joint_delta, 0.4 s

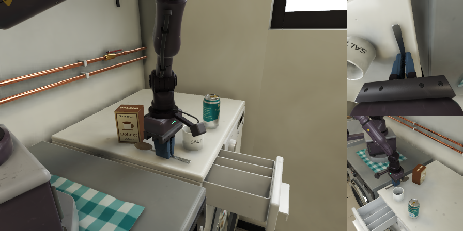R joints 34 61 39 113 -69 35 -49, 361 3 23, -1 2 -100, -98 -22 0, 7. Camera 15 -365 338, 66 64 -40, 68 -73 -3

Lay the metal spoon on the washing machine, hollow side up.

R491514487491489491508493
